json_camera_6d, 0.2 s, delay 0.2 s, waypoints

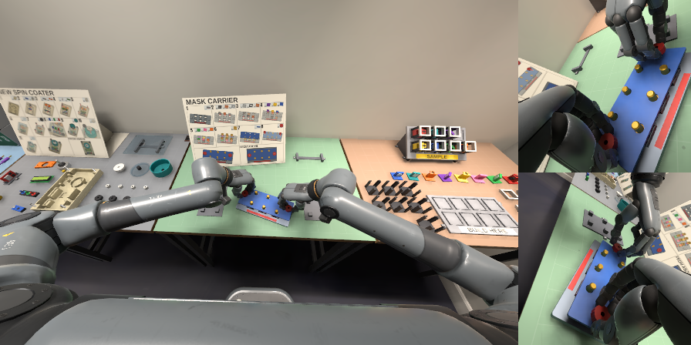R 110 127 628, -1 62 78, -89 -36 27, 16, tips 16 31 123, 25 64 124, 6 62 124, -14 43 56. L -56 79 667, -1 61 79, -79 48 -38, 19, tips 17 -29 123, 25 -64 125, 6 -64 124, -13 -42 57. Base. Camera 619, 0 -62 -78
{"right": {"position": [0.110, 0.127, 0.628], "rotation": [-0.451, 0.695, -0.560, -0.892, -0.361, 0.271], "gripper": 0.016, "thumb": [0.016, 0.031, 0.123], "index": [0.025, 0.064, 0.124], "middle": [0.006, 0.062, 0.124], "ring": [-0.014, 0.043, 0.056]}, "left": {"position": [-0.056, 0.079, 0.667], "rotation": [0.611, 0.628, -0.482, -0.792, 0.479, -0.379], "gripper": 0.019, "thumb": [0.017, -0.029, 0.123], "index": [0.025, -0.064, 0.125], "middle": [0.006, -0.064, 0.124], "ring": [-0.013, -0.042, 0.057]}, "base": [0.000, 0.000, 0.000]}

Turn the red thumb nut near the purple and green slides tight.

{"right": {"position": [0.110, 0.127, 0.629], "rotation": [-0.908, 0.322, -0.269, -0.420, -0.711, 0.564], "gripper": 0.001, "thumb": [0.020, 0.062, 0.110], "index": [0.024, 0.049, 0.119], "middle": [0.006, 0.046, 0.117], "ring": [-0.013, 0.043, 0.056]}, "left": {"position": [-0.059, 0.077, 0.669], "rotation": [-0.014, 0.791, -0.612, -1.000, -0.011, 0.008], "gripper": 0.004, "thumb": [0.017, -0.031, 0.123], "index": [0.025, -0.060, 0.124], "middle": [0.006, -0.063, 0.124], "ring": [-0.014, -0.042, 0.058]}, "base": [0.000, 0.000, 0.000]}
